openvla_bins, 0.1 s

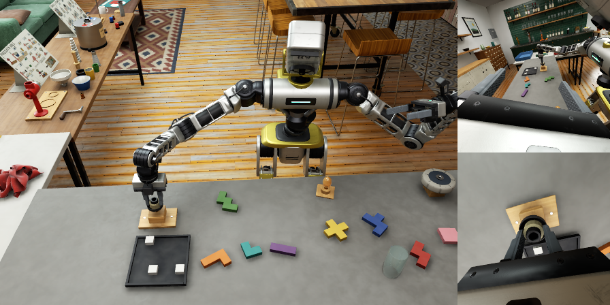R -273 179 1345, 3 77 63, 100 -2 -2, 38. L 563 -128 1201, -98 19 -7, -11 -24 97, 110. Base. Camera 1088, -3 -77 -64

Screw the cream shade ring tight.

128 128 128 128 128 128 121 128 128 128 128 128 128 255 128 128 128
